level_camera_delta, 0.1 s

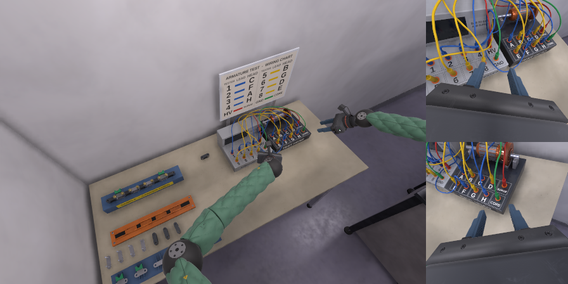R 567 931 733, -62 71 35, 50 1 87, 50. L 246 936 578, 13 63 77, 99 0 -16, 50. Base. Camera 1867, -3 82 57, 100 4 0

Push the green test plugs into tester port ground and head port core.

R524483488500500500500 L496484474500500500500 B500500500
